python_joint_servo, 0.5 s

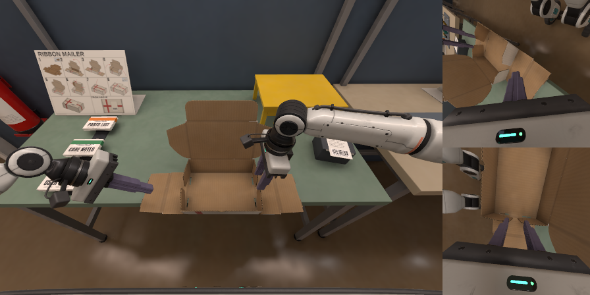R joints 77 38 -91 106 79 -80 159, 426 -127 86, 1 8 -100, 100 0 1, 42. L joints 14 73 -32 114 103 -55 54, 387 225 98, 15 -65 -75, -53 59 -61, 0. Torso joints 393. Base. Head 0 50. Camera 145 0 578, 65 0 -76, 0 -100 0
right.servo_j([1.339, 0.667, -1.588, 1.852, 1.375, -1.395, 2.767])
right.gripper.move(0.042)
left.servo_j([0.247, 1.272, -0.564, 1.986, 1.789, -0.957, 0.947])
left.gripper.move(0.000)
torso.move(0.393)
base.move(0.000, 0.000, 0.000)
head.move(-0.001, 0.870)

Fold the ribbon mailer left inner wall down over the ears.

right.servo_j([1.328, 0.661, -1.598, 1.839, 1.370, -1.389, 2.762])
right.gripper.move(0.043)
left.servo_j([-0.202, 1.381, -0.434, 1.740, 2.288, -0.764, -0.111])
head.move(-0.003, 0.869)
